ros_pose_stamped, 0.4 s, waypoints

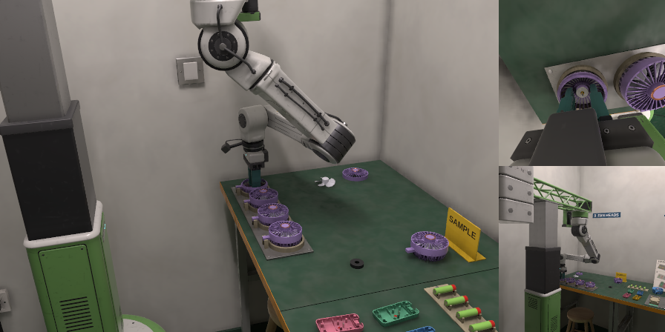R 454 278 33, 0 0 -100, -1 -100 0, 31. Base. Camera 129 -1095 672, 20 90 -38, 97 -24 -4
pose: {position: {x: 0.4543, y: 0.2777, z: 0.0334}, orientation: {x: -1.000, y: 0.006, z: -0.001, w: 0.001}}
gripper: {position: 0.0309}
base: {forward: 0.0000, left: 0.0000, turn_left: 0.000}

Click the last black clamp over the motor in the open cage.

pose: {position: {x: 0.4629, y: 0.2484, z: 0.0901}, orientation: {x: -1.000, y: 0.005, z: -0.001, w: 0.000}}
gripper: {position: 0.0429}
base: {forward: 0.0001, left: 0.0000, turn_left: 0.000}
